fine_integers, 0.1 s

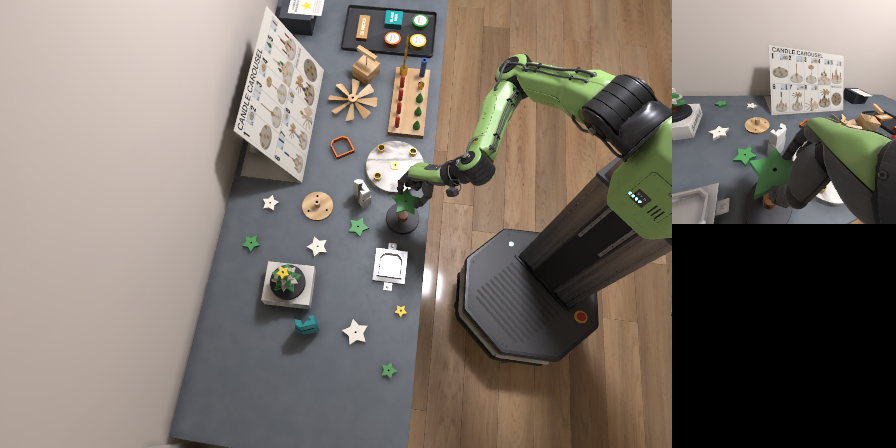R 365 -385 934, 40 7 -91, 18 -98 0, 24, tips 16 21 124, 15 75 125, 6 45 63, -10 43 56. Base. Camera 821 -24 2164, -19 -32 -93, -80 60 -4
36534,-38493,93352,-30240,-2679,-6448,2397,1551,2091,12430,1549,7487,12523,633,4491,6315,-1001,4333,5564,0,0,0

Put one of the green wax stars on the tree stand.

36530,-38498,92837,-30148,-3068,-6429,849,1639,3896,12025,1730,5736,12138,634,4493,6307,-1000,4342,5566,10,0,4
